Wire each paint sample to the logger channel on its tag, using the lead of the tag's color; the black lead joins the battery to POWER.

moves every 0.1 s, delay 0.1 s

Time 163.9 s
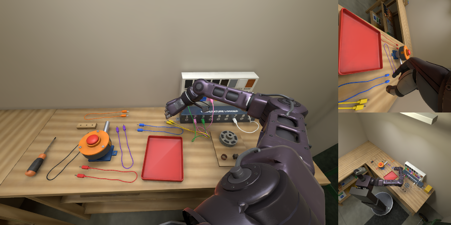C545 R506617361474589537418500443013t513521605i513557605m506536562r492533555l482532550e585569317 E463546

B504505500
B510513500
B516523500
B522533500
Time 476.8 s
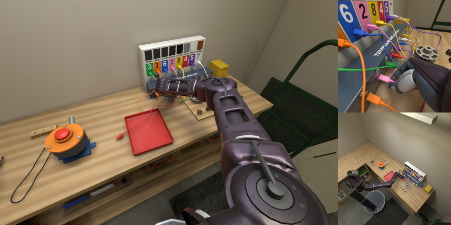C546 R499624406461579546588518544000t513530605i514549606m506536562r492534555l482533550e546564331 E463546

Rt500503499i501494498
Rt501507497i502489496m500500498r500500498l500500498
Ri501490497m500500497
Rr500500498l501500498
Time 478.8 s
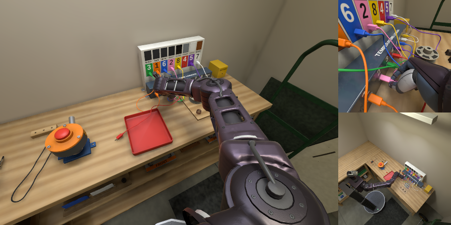C546 R498624408462580546589517543000t512532604i515546605m506538553r491536547l482535543e541565332 E463546

hold
hold
R492499509
R491499510
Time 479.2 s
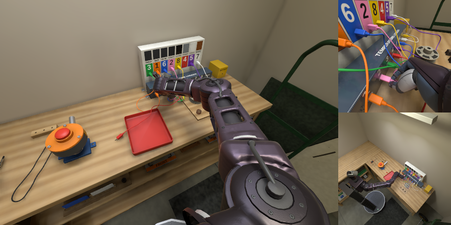C546 R498624409462580546589517543000t511533603i514546605m506537553r491536547l482535543e541565332 E463546

hold
hold
R496500506
R500501502
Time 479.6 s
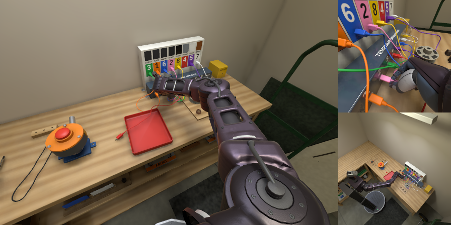C546 R498624409462581546589517543000t511533603i513547605m506537553r491536547l482535543e540565333 E463546

R501501501
R501501500
hold
hold
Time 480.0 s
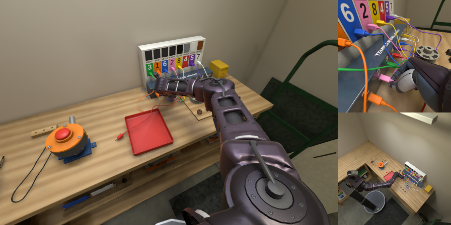C546 R499624407461580546588518544000t512533604i514546605m506537553r491536547l482535543e544565331 E463546

Ri503483492
Rt502510496i502489495m500500502r500500501l500500501
Rt501498500i500501499m500499506r500499503l501499505
R501500501t500490500i498510500r500497506l500499504
Rt500489501i499512501m499500507r500498506l500499505
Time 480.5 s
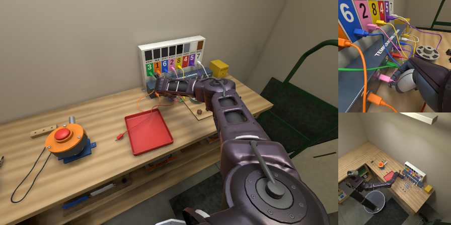C546 R499624407461580546588518544000t512531604i514546605m506537555r491536548l482534544e544565331 E463546

Ri499512501
Rt500496500i499506500m500500503r500501503l501499502
Rt501499500i500501500r500500501
Ri500498500r500500501l500500501
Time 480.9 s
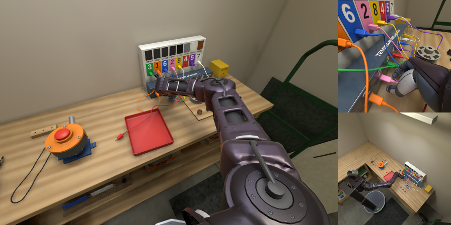C546 R499624407461579546588518544014t512521605i513559605m505537562r492534555l482533549e545564330 E463546

Rt500501500
R502499498
R506491493
R508481486500498500500e507488502
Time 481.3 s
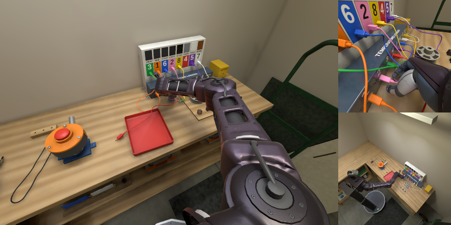C546 R499623407461579546588518544012t513522604i513557605m505536562r492534555l482533550e545564331 E463546

R503474479499492499500
R493474473498485497500
R484479470497479495500
R479486470497476495500
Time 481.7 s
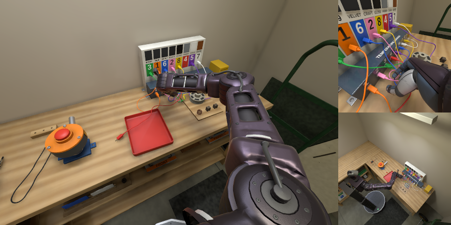C546 R498613397457581539581516556012t513522604i513557605m505536562r492534555l482533550e554558330 E463546

R478493470497474495500
R478498470498474494500
R478500471499474494500e491496503
R477500471499474494500e491495503
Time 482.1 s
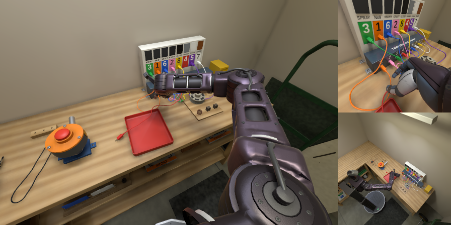C546 R488610384453586520557512581012t513522604i513557605m505536562r492534555l482533550e559556329 E463546

R478500470499474494500e488495504
R478500470500474494500
R478500470501474494500
R477500470501474495500
